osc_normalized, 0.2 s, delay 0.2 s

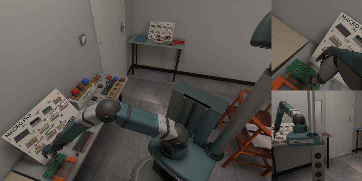R 524 -517 822, 18 7 -98, 44 -90 2, 40, tips 15 9 124, 15 85 126, 6 44 75. Base. Camera 458 103 1691, -56 -51 -65, -68 74 1

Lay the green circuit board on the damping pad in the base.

[0.000, 0.000, 0.000, 0.000, 0.000, 0.000, 0.15, 0.000, 0.000, 0.000, 0.000, 0.000, 0.000, 0.000, 0.000, 0.000, 0.000, 0.000, 0.000]
